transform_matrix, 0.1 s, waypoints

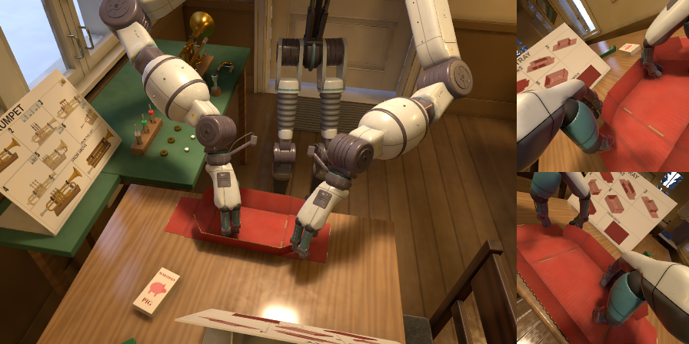R 645 -314 762, 0 0 -100, 100 9 0, 50, tips 21 23 153, 30 93 154, 6 94 154. L 739 -113 786, 6 -3 -100, -80 59 -6, 50, tips 21 -23 153, 30 -93 154, 6 -93 155. Camera 1324 -274 1591, -72 4 -69, 4 100 1
right matrix: -0.088 0.996 -0.001 0.645 0.996 0.088 -0.003 -0.314 -0.003 -0.001 -1.000 0.762; gripper: 0.050; thumb: 0.021 0.023 0.153; index: 0.030 0.093 0.154; middle: 0.006 0.094 0.154
left matrix: -0.592 -0.804 0.058 0.739 -0.806 0.592 -0.027 -0.113 -0.013 -0.063 -0.998 0.786; gripper: 0.050; thumb: 0.021 -0.023 0.153; index: 0.030 -0.093 0.154; middle: 0.006 -0.093 0.155

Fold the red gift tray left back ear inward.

right matrix: -0.088 0.996 0.008 0.643 0.996 0.089 -0.009 -0.315 -0.010 0.007 -1.000 0.748; gripper: 0.051; thumb: 0.022 0.023 0.154; index: 0.030 0.094 0.155; middle: 0.006 0.093 0.154
left matrix: -0.613 -0.785 0.090 0.721 -0.790 0.610 -0.059 -0.124 -0.009 -0.107 -0.994 0.788; middle: 0.006 -0.092 0.154
